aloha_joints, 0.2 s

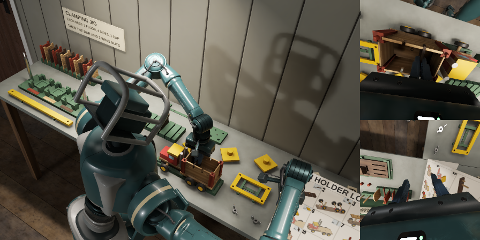R joints 118 76 -94 104 -77 110 -106, 388 -401 1043, 1 0 -100, 69 72 1, 56. L joints 115 13 -111 108 -70 69 -67, 362 -5 913, 0 0 -100, -43 90 0, 4. Torso joints 323. Base. Camera -234 -693 1983, 43 59 -68, 83 -55 4
[2.003, 0.218, -1.934, 1.885, -1.223, 1.208, -1.176, 0.04, 2.060, 1.323, -1.646, 1.812, -1.352, 1.918, -1.852, 0.51, 0.323, 0.000, 0.000, 0.000]

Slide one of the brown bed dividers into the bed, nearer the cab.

[2.002, 0.218, -1.935, 1.886, -1.224, 1.207, -1.175, 0.14, 2.060, 1.322, -1.646, 1.811, -1.352, 1.918, -1.852, 0.51, 0.323, 0.000, 0.000, 0.000]
